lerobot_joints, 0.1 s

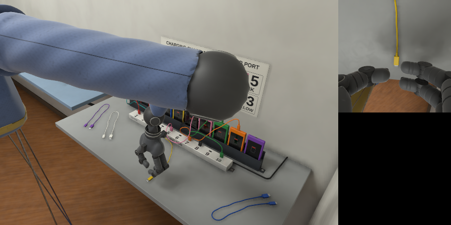R joints 85 63 -121 123 -60 -15 -130, 487 -367 910, -7 6 -100, 9 -99 -6, 16, tips 0 -19 158, 15 19 159, -15 19 160. Torso joints 915. Base. Camera 39 -950 1661, 58 61 -54, 73 -69 1
{"j1.pos": 84.8, "j2.pos": 63.1, "j3.pos": -120.8, "j4.pos": 123.0, "j5.pos": -60.2, "j6.pos": -15.4, "j7.pos": -130.2, "grip.pos": 10, "thumb_x.pos": 0.0, "thumb_y.pos": -19.2, "thumb_z.pos": 157.8, "index_x.pos": 15.2, "index_y.pos": 18.9, "index_z.pos": 159.5, "middle_x.pos": -15.2, "middle_y.pos": 18.7, "middle_z.pos": 159.7, "t1.pos": 914.6, "forward.pos": 0.0, "left.pos": 0.0, "turn_left.pos": 0.0}

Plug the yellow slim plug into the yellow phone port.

{"j1.pos": 82.5, "j2.pos": 61.3, "j3.pos": -120.8, "j4.pos": 119.5, "j5.pos": -58.5, "j6.pos": -14.6, "j7.pos": -133.2, "grip.pos": 6, "thumb_x.pos": 0.0, "thumb_y.pos": -14.3, "thumb_z.pos": 155.8, "index_x.pos": 15.2, "index_y.pos": 14.9, "index_z.pos": 157.5, "middle_x.pos": -15.2, "middle_y.pos": 14.7, "middle_z.pos": 157.7, "t1.pos": 914.6, "forward.pos": 0.0, "left.pos": 0.0, "turn_left.pos": 0.0}
